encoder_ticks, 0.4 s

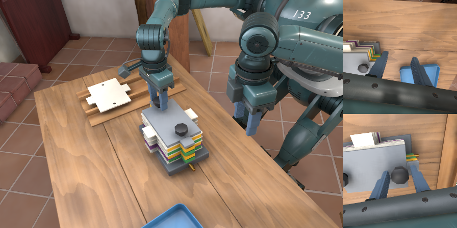R joints 100 6 -92 58 -82 95 46, 557 -21 133, 1 -1 -100, 10 -99 1, 45. L joints 119 47 -100 93 -70 101 -148, 467 245 223, 0 0 -100, 23 97 0, 49. Torso joints 246. Base. Camera 800 568 671, -32 -66 -68, -87 48 -7
3186,2117,1000,2706,1120,3125,2571,45,3406,2583,909,3104,1254,3193,368,49,246,0,0,2048

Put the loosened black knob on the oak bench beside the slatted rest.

3186,2117,1000,2707,1120,3126,2571,4,3406,2583,909,3104,1255,3193,368,49,246,0,0,2048
